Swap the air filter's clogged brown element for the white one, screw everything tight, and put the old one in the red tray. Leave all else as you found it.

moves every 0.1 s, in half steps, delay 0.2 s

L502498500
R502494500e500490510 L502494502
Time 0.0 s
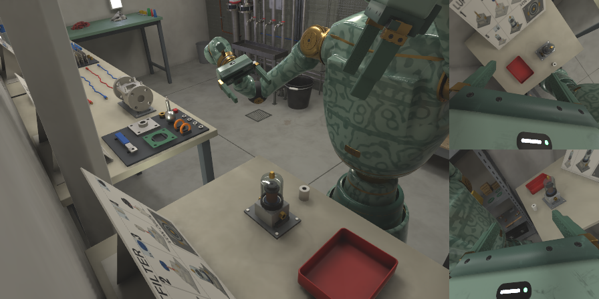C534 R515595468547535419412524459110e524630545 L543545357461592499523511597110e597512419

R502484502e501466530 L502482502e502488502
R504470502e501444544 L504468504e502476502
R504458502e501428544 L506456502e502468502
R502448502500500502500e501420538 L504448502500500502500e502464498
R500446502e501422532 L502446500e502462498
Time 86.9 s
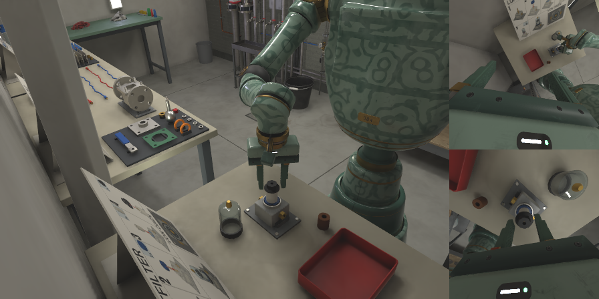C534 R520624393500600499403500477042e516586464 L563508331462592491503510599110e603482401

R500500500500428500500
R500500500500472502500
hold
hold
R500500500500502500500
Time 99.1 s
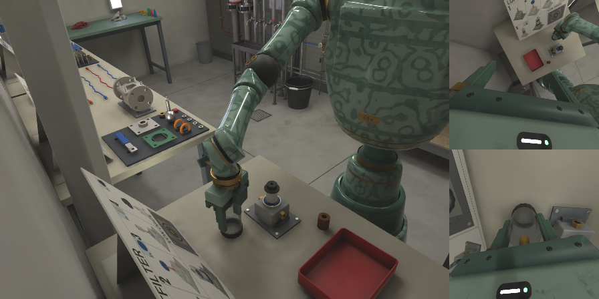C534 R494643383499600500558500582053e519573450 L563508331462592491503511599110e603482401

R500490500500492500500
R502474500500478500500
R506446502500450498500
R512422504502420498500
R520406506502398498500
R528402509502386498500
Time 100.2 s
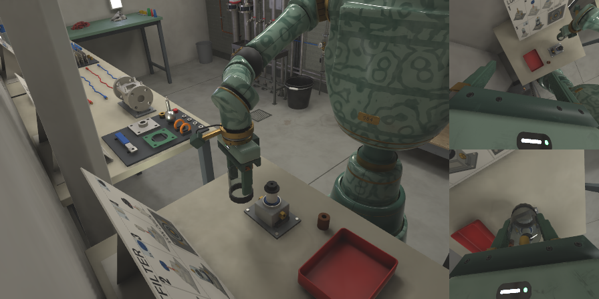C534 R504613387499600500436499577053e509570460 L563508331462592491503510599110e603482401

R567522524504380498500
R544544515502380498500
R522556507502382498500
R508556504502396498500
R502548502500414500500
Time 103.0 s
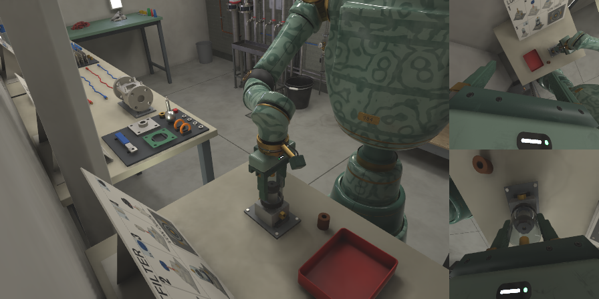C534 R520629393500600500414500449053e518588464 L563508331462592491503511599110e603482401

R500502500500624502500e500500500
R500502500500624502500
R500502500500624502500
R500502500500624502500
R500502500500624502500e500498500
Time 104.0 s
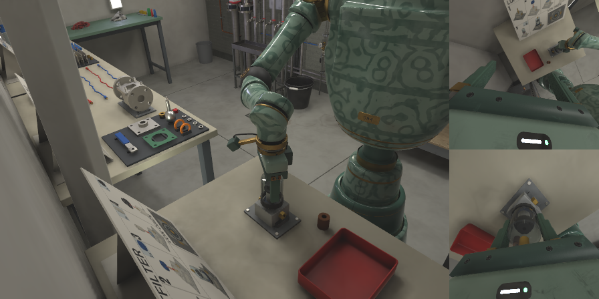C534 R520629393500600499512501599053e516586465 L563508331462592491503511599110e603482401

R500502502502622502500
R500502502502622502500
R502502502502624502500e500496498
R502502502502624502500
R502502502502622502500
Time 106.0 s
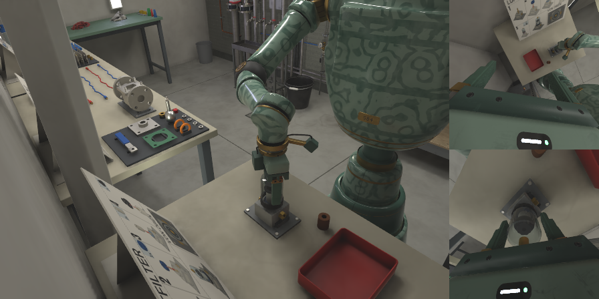C534 R520630393500600500533500406066e513583465 L563508331462592491503511599110e603482401

R500500502502378500500
R500500500500380498500e508510500
R500498500500380498500
R502498500500380500500
R502500500500378500500
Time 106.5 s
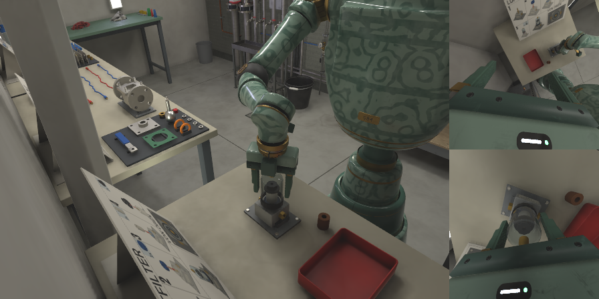C534 R520630393500600500599500487066e515585465 L563508331462592491503510599110e603482401

R502500502502378500500e508508498
R500500502502378500500
R500500500500380500500
R500498500500380500500
R500498500500378500500
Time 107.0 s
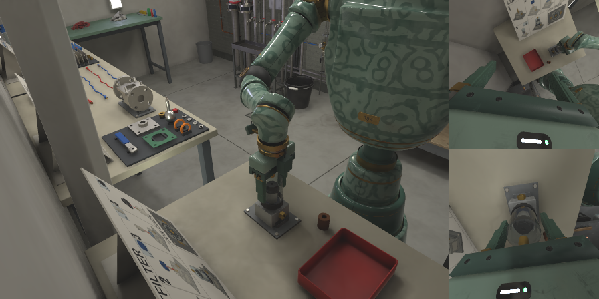C534 R520630393500600500555500583066e516586465 L563508331462592491503510599110e603482401

R500498500500378498500e506508500
R500500502500380498500
R502500502500380500500
R500500500500378500500
R502500500502378500500e508504498
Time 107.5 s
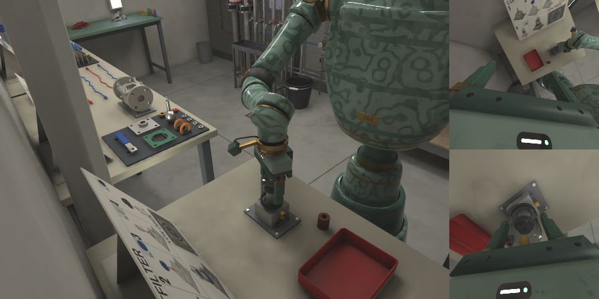C534 R520630393500600500451500587066e517587465 L563508331462592491503510599110e603482401

R502500500502378500500
R502498500500380498500
R500498502500380498500
R500498502500378498500e506506500
R500500500500386500478
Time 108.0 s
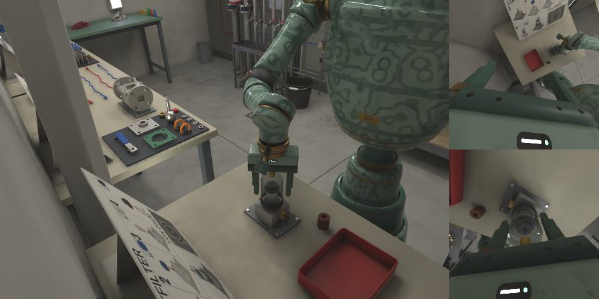C534 R520629393500600500400500495066e518588464 L563508331462592491503510599110e603482401

R500500500500428500500
hold
R500500502500496500500
hold
hold
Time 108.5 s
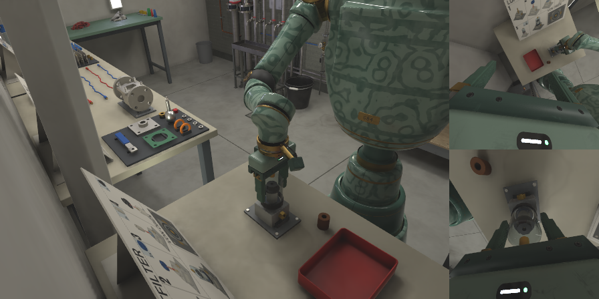C534 R520630393500600500424500435055e519589464 L563508331462592491503510599110e603482401

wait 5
R502500502
hold
hold
R502500502500550500500
R502500502500600500500
R502500502500622502500e498500502
R502500502500622502500
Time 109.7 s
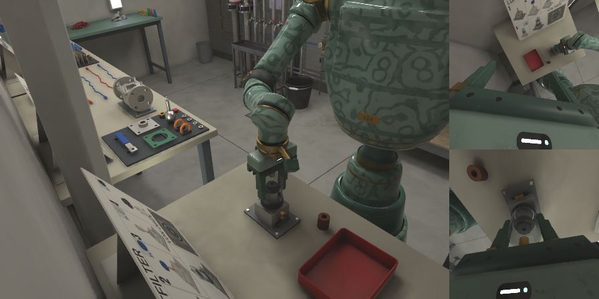C534 R520630393500600500406500465053e518588464 L563508331462592491503510599110e603482401

R502500502500622502500
R502500502500624502500
R502500502500624504500e500500502
R502500502500624504500
R502500502500624504500
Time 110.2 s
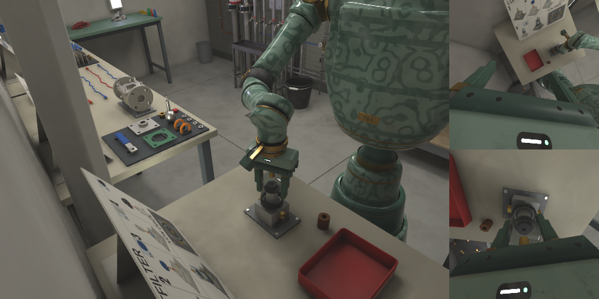C534 R520630393501600500427501568053e517588465 L563508331462592491503510599110e603482401

R502500502500624504500
R502500502502624504500e500498498
R502500502502624504500
R502500502502622504500
R502500502502622504500
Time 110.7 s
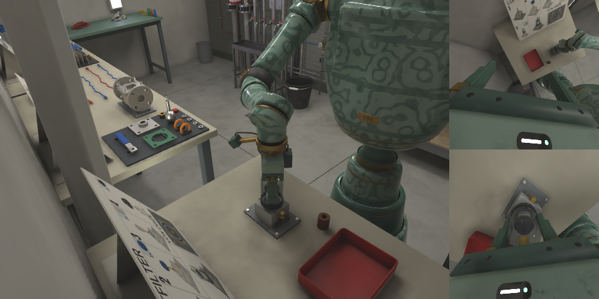C534 R520630393501600499530501595053e517587465 L563508331462592491503510599110e603482401

R500500502502624502500
R500500500502624502500e500496494
R500500500504622502500
R500500502504622502500
R500500502502624502500
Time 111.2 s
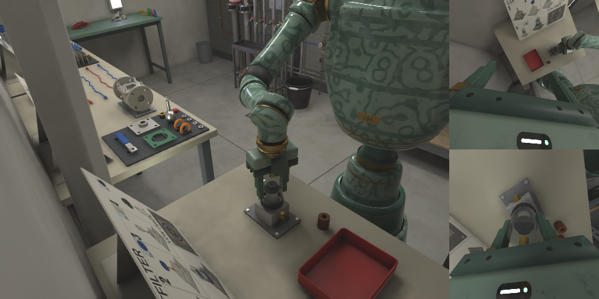C534 R520630393500600499599500515053e515586465 L563508331462592491503511599110e603482401

R500500502502624500500e498494496
R500500502502622500500
R500500502502622500500
R500500502502622500500
R500500502502622500500e498496498
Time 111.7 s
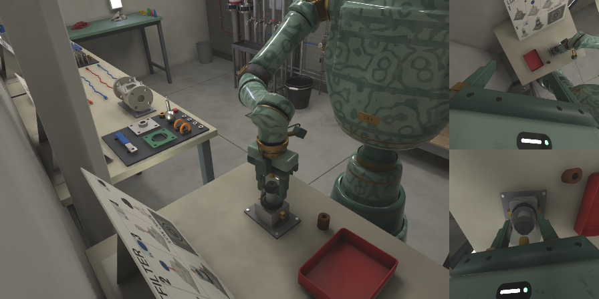C534 R520630393500600499557499418053e514584465 L563508331462592491503511599110e603482401

R500500502502624500500
R500500502500616500513
R500500502500574500500
R500498502502520500500
R502498500502456500500
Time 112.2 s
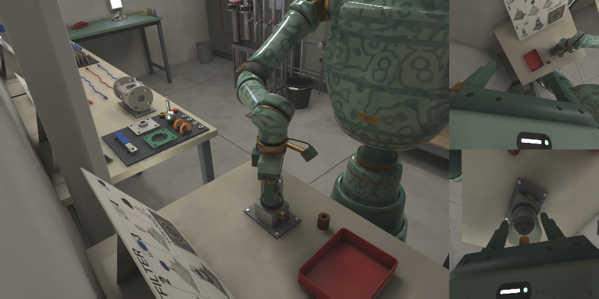C534 R520630393499600500463499407066e513583465 L563508331462592491503511599110e603482401

R502498500500406500500
R502500500500382498500e508510500
R500500500502378498500
R502500500502378500500
R500498500500376500500
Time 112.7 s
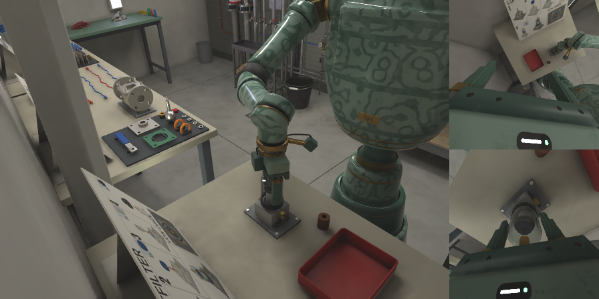C534 R520630393500600500538500408066e514584465 L563508331462592491503511599110e603482401

R500500502500376498500e506510502
R500500502500378498500
R502500500500378500500
R502498500500378500500
R502498500502378500500e508506498
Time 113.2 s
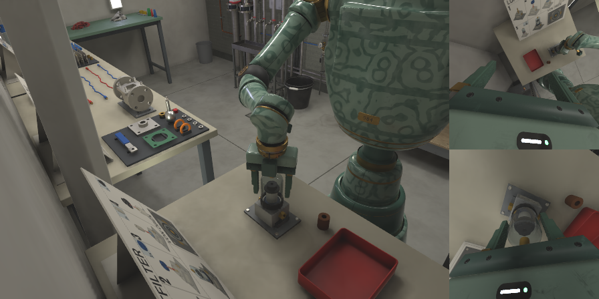C534 R520630393500600500600500494066e515585465 L563508331462592491503511599110e603482401

R500500502502378500500
R500500500500378500500
R500498500500378500500
R500498500500378500500
R500500502500376498500e508508500
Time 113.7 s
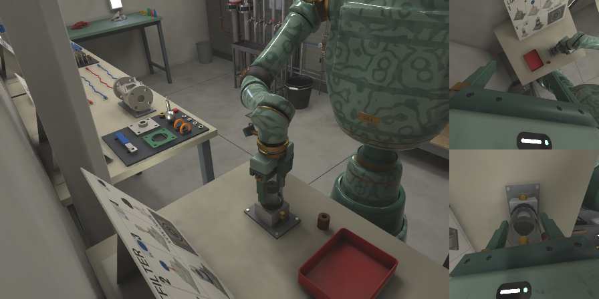C534 R520630393500600500549500587066e516586465 L563508331462592491503511599110e603482401

R500500502500376498500
R502500500500378500500
R502498500500378500500
R500498500500378500500
R500500500500378500500e506506498
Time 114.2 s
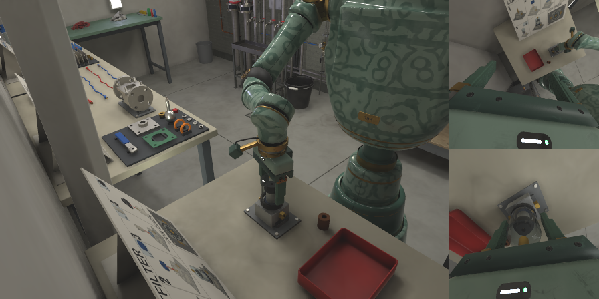C534 R520630393500600500443500582066e517587465 L563508331462592491503510599110e603482401

R500500502500378500500
R502500502502378500500
R500498500502378500500e506504498
R500498500500378498500
R502500500500386498478
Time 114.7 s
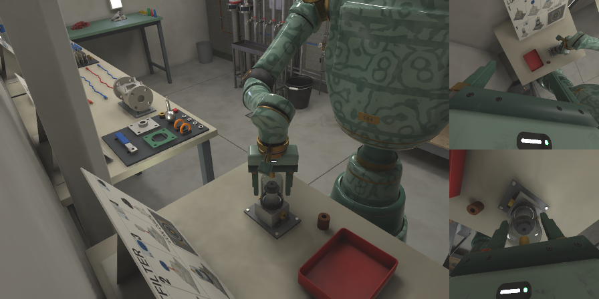C534 R520630393499600500401499485066e518588464 L563508331462592491503511599110e603482401

R502500502500426500500
hold
R502500502500496500500
hold
hold
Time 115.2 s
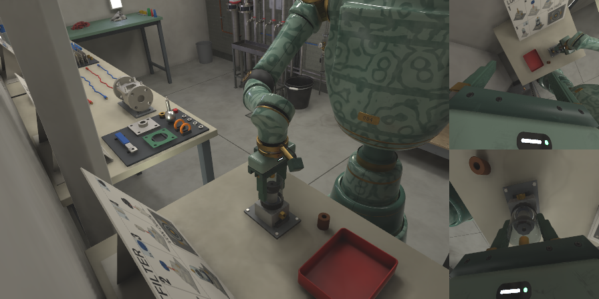C534 R520630393500600500423500436053e518589465 L563508331462592491503510599110e603482401

hold
R502500502500550500500
R502500502500600500500
R502500502500622502500e500502500
R502500502500624502500
R502500502500622502500
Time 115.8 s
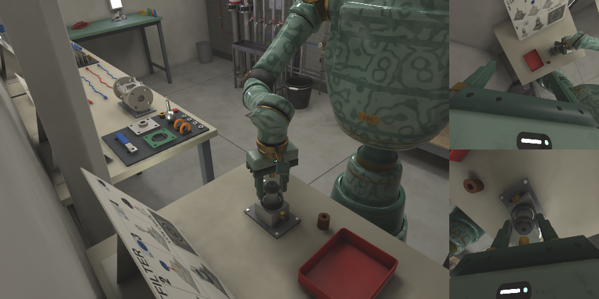C534 R520630393500600500401500487053e518588465 L563508331462592491503510599110e603482401

R502500502500622502500
R502500502500622502500e500498500
R502500502500622502500
R502500500500622504500
R502500500500624504500
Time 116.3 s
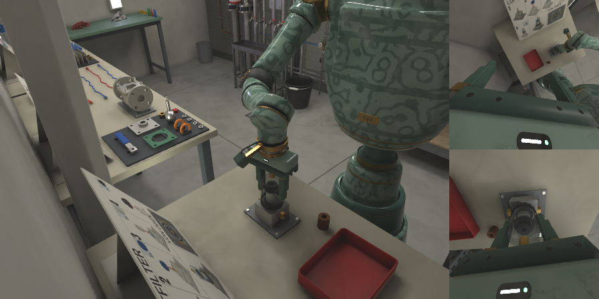C534 R520630393501600500445501583053e517588465 L563508331462592491503510599110e603482401

R502500500500624504500e500498498
R500500500502622504500
R500500500502622502500
R500500500502622502500
R500500500502622502500e500498498
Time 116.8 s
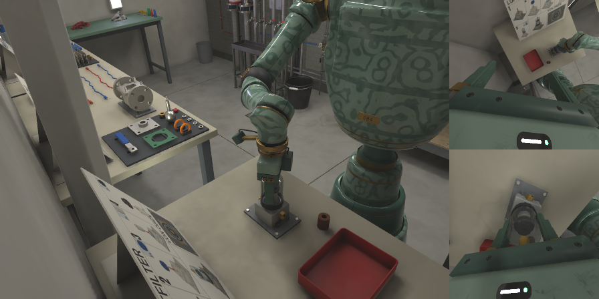C534 R520630393501600499551500586053e516587465 L563508331462592491503511599110e603482401

R500500500502624502500
R500500500502624502500
R500500502502622502500
R500498502502622502500
R500498502502622502500e500496496
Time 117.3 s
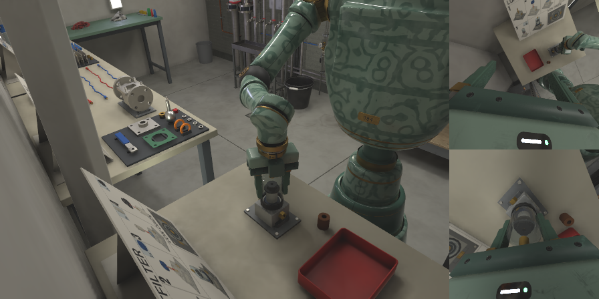C534 R520630393500600499600500492053e515586465 L563508331462592491503511599110e603482401

R500498502502622502500
R500498502502622502500
R500498502502624502500
R500498502502624500500
R500498502502622500500e498496498
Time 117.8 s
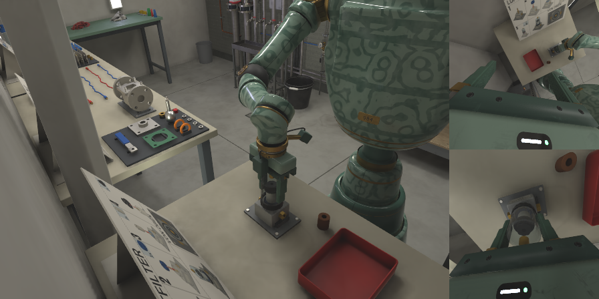C534 R520631393500600499537499407053e514584465 L563508331462592491503511599110e603482401

R500498502502614500513
R500498502502574500500
R500498502502522500500
R500498502502456500500
R500498502502406500500
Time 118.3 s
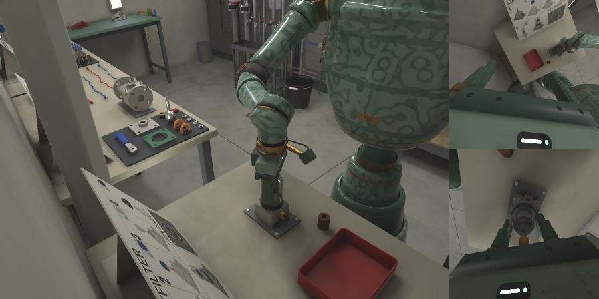C534 R520631393500600499462499407053e514584465 L563508331462592491503511599110e603482401

R500498502502382500500
R502498502502378500500e508508496
R502500500502376500500
R502500500502378500500
R502500500502378500500
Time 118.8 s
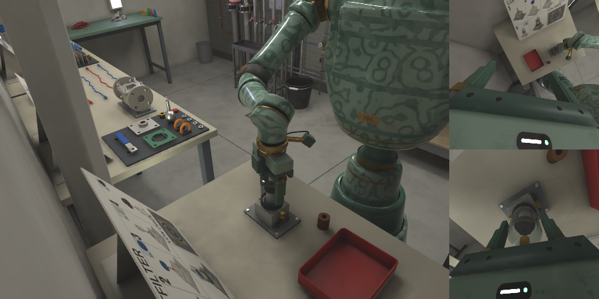C534 R520630393500600500557500418066e515585465 L563508331462592491503511599110e603482401

R502500500502378498500
R500500502502378498500e508508500
R500498502500378498500
R502498500500376500500
R500498500500378500500
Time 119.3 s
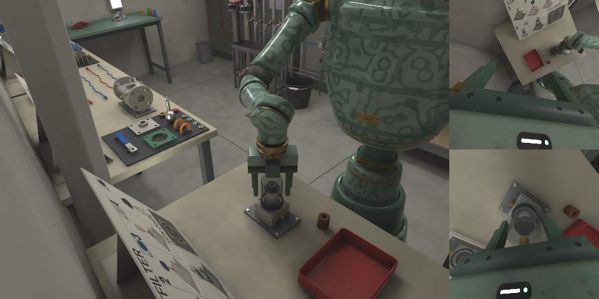C534 R520631393500600500599500515066e516586465 L563508331462592491503511599110e603482401

R500500500500378500500
R500500500500386500478e506508500
R502500500500426500500
hold
hold
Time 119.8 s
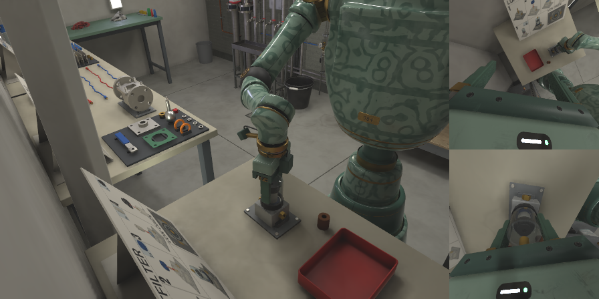C534 R520631393499600500542500591053e517587465 L563508331463592491503510599110e603482401

hold
hold
R502498502500550500500
R502498502500600500500
R502500502500622500500
R502498502500622500500e500498500
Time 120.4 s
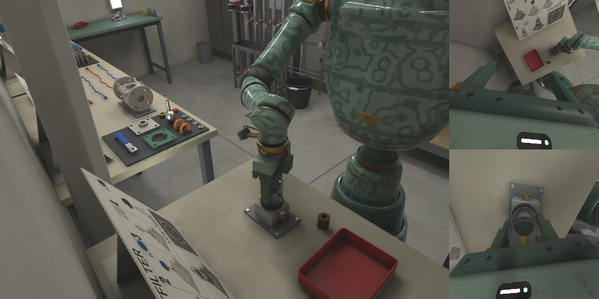C534 R520631393500600500569500572053e516586465 L563508331462592491503510599110e603482401

R502498502500622502500
R502498502500622502500
R502498500500622502500
R502498500500618502500
R502498500500596502500e500500500
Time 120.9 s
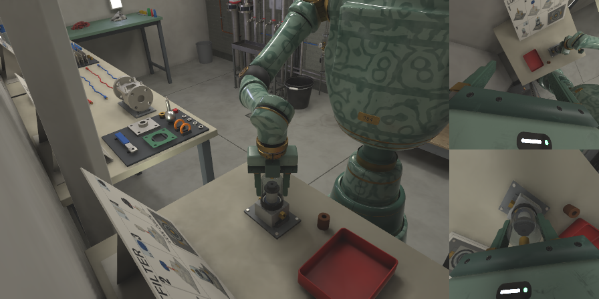C534 R520631393501600500595499470053e515585465 L563508331462592491503510599110e603482401

R502498502500570502500
R502498502500556504500
R502498502500554504500
R502498502500554504500
R502498502500554504500
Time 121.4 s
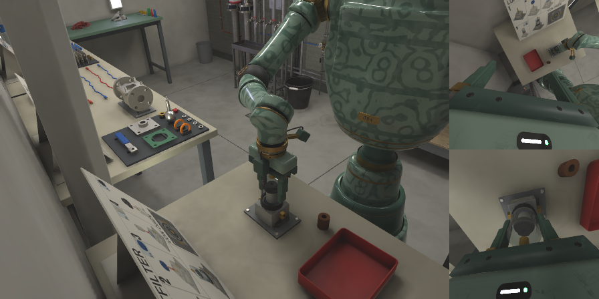C534 R520631393501600500555499417053e515585465 L563508331463592491503510599110e603482401

R502498502502554504500
R502498502502552504500
R502498502502534504500
hold
R498498500502508502500
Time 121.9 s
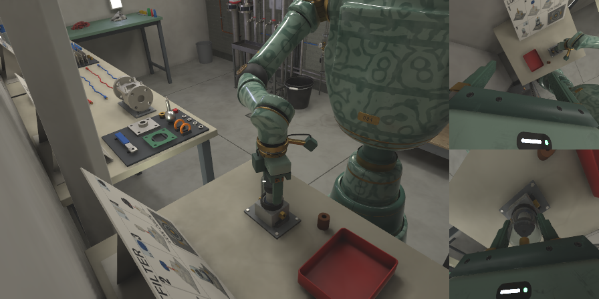C534 R521631393500600499518499402054e514584465 L563508331462592491503511599110e603482401

hold
hold
R498498500502506502523
hold
hold
hold
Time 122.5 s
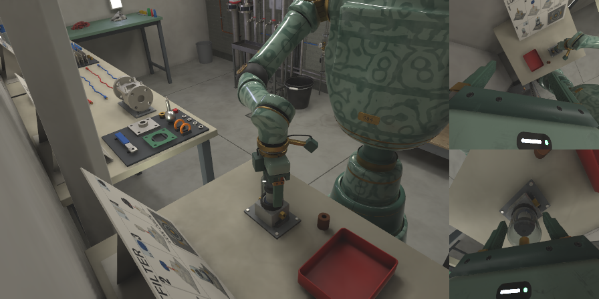C534 R520631393500600500515500401076e514584465 L563508331462592491503511599110e603482401

R502498502
R502486502
R500468502500500500497
R502438500500498500500e484474494
R506416500498492500500e478460491
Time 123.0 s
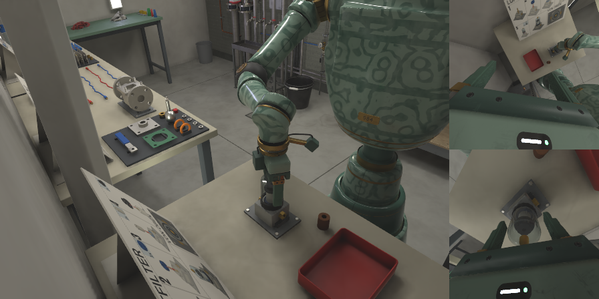C534 R520627393499600500514500401074e513582465 L563508331462592491503510599110e603482401

R516416500496470500500e480462492
R526432499494446502496e488474494
R536460499490418504500e504504500
R540482499488398506500e516530506
R544496501488388510500e526544505
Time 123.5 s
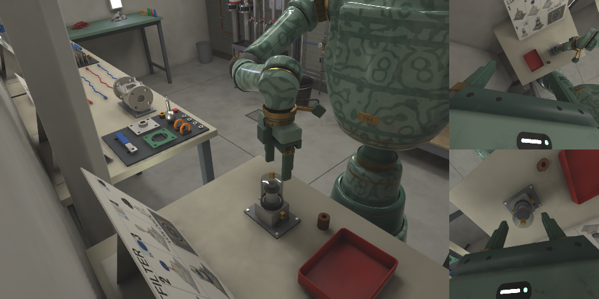C534 R525610393498600494550496413069e509576464 L563508331462592491503510599110e603482401

R546500499486384516496e524542507
R546502499486384520500e526540507
R544506499489384522500e532544509
R540512499491386524500e540550511
R536520499489386528496e544554515
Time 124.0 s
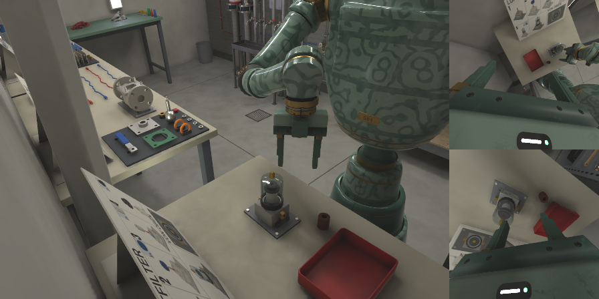C534 R537610393496598480600504500065e517587466 L563508331462592491503510599110e603482401

R532528499489386532500e543554523
R530534499489388536500
R524536499491390540500
R522536499491390544496
R520536498491390546500
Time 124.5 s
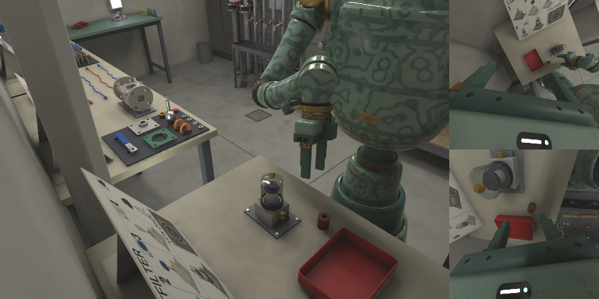C534 R545617392495594466547533582061e526599472 L563508331462592491503510599110e603482401

R520538498491392548500
R518538498491394552500
R518538496491394556497
R514538492493396558500
R510538490493400560500
